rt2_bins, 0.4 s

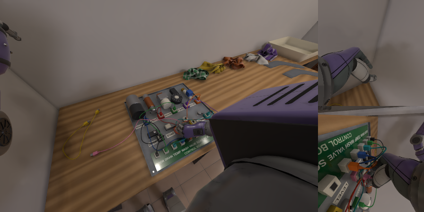R 294 -268 909, 82 1 -57, 1 100 4, 3, tips 15 34 124, 16 59 125, 7 44 66, -10 41 60. L 701 225 1283, 66 -16 -74, -24 -97 0, 13, tips 15 -27 125, 15 -66 125, 6 -43 74, -10 -40 66. Base. Head -28 50. Camera 97 -36 1410, 57 -30 -77, -47 -88 0

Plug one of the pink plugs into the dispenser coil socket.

0 128 124 124 131 125 125 255 128 128 128 128 128 128 128 128 128 128 128 128 128 128 128 128 128 128 220 128 128 128 128 128 128 128 128 128 128 128 128 128 128 128 128 128
